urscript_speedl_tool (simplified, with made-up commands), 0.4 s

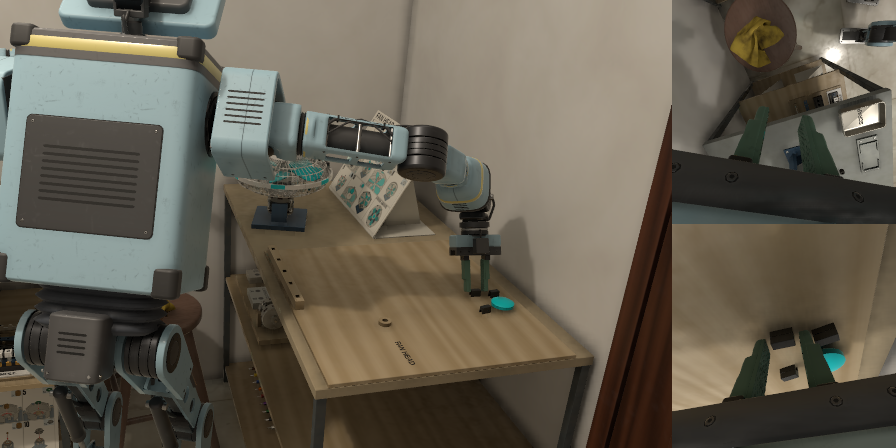R 378 722 1458, 8 91 -40, 98 0 20, 32. L -568 514 1766, 0 100 0, -26 0 -97, 32. Base. Camera 754, 3 37 93, 100 -7 0

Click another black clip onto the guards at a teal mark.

right: speedl(in_tool([0.000, 0.000, 0.000, 0.00, 0.00, 0.00]), a=5)
right: rq_move(255)
left: speedl(in_tool([0.000, 0.000, 0.000, 0.00, 0.00, 0.00]), a=5)
left: rq_move(180)
set_base([0.000, 0.000, 0.000])
